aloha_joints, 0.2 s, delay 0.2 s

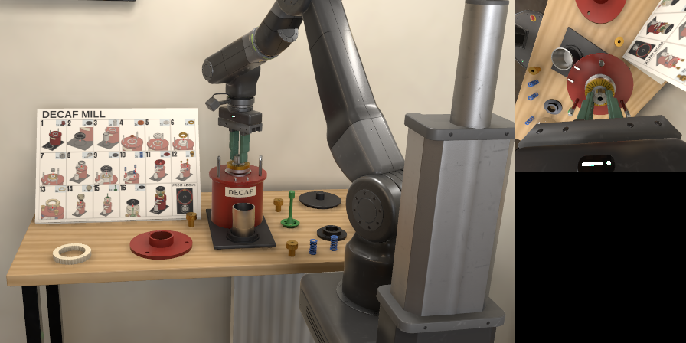R joints -27 41 74 0 65 -99, 583 190 183, 0 0 -100, 81 58 0, 22. Torso joints 491. Base. Camera -926 435 652, 93 -18 -32, -18 -98 3
[-0.464, 0.723, 1.290, 0.005, 1.127, -1.728, 0.20, 0.491, 0.000, 0.000, 0.000]

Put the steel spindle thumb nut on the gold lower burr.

[-0.465, 0.720, 1.296, 0.004, 1.123, -0.896, 0.12, 0.491, 0.000, 0.000, 0.000]
